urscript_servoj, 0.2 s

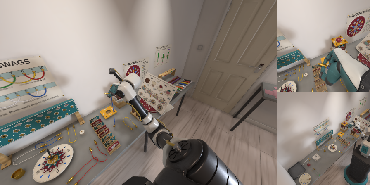R joints 29 28 125 33 -96 75, 528 -262 359, 37 62 -70, 80 -59 -10, 2, tips 18 34 106, 18 57 108, 7 45 63, -10 43 56, -22 42 51. Torso joints 417. Base. Head -45 35. Camera 57 -67 717, 58 -58 -58, -71 -71 0
servoj([0.4986, 0.4833, 2.1808, 0.5799, -1.6767, 1.3063])
rq_move(249)
set_thumb([0.018, 0.034, 0.106])
set_index([0.018, 0.057, 0.108])
set_middle([0.007, 0.045, 0.063])
set_ring([-0.010, 0.043, 0.056])
set_little([-0.022, 0.042, 0.051])
set_torso([0.417])
set_base([0.000, 0.000, 0.0000])
set_head([-0.7843, 0.6101])

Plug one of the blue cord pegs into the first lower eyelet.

servoj([0.6126, 0.4607, 2.1779, 0.5488, -1.7424, 1.4227])
rq_move(255)
set_thumb([0.018, 0.037, 0.105])
set_index([0.019, 0.052, 0.105])
set_middle([0.007, 0.045, 0.064])
set_ring([-0.011, 0.043, 0.056])
set_little([-0.021, 0.041, 0.051])
set_base([0.000, 0.000, 0.0001])
